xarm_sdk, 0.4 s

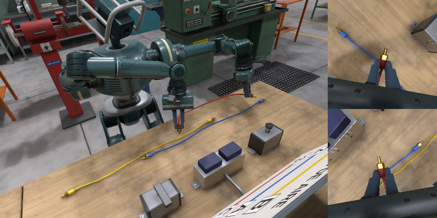R 423 99 127, 23 -11 -97, -43 -90 0, 13. L 389 460 128, 21 15 -97, 58 -81 0, 13. Base. Camera 938 -144 632, -75 28 -59, 41 91 -9
right.set_servo_cartesian([422.5, 99.2, 127.4, 179.9, -15.1, -25.7])
right.set_gripper_position(103)
left.set_servo_cartesian([389.1, 459.6, 128.5, 179.9, -14.7, 35.7])
left.set_gripper_position(103)
base.move(0.0, 0.0, 0.0)

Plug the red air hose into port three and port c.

right.set_servo_cartesian([453.4, 113.2, 106.7, 180.1, -15.3, -9.0])
right.set_gripper_position(0)
left.set_servo_cartesian([427.1, 402.3, 107.4, 179.6, -14.7, 19.1])
left.set_gripper_position(0)
base.move(-0.2, -0.1, 0.0)
